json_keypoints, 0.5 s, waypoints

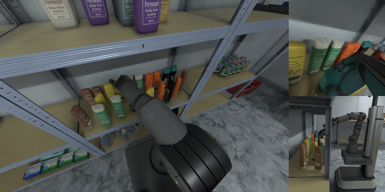R 435 52 206, 28 19 -94, 58 -82 0, 33, tips 13 12 105, 18 58 106, 3 58 106. Base. Camera 12 130 640, 61 -25 -75, -37 -93 0
{"arm": {"points": [402.0, 29.7, 318.6, 419.8, 74.2, 205.5, 450.4, 30.7, 205.7], "thumb": [12.7, 12.1, 104.8], "index": [17.5, 58.0, 105.8], "middle": [3.4, 57.7, 105.8]}, "base": [0.0, 0.0, 0.000]}

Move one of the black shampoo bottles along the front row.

{"arm": {"points": [402.0, 30.0, 313.6, 424.8, 67.4, 200.5, 445.3, 38.4, 200.5], "thumb": [15.2, 46.6, 94.0], "index": [16.8, 39.6, 98.3], "middle": [3.4, 47.9, 101.2]}, "base": [0.2, -0.2, 0.000]}
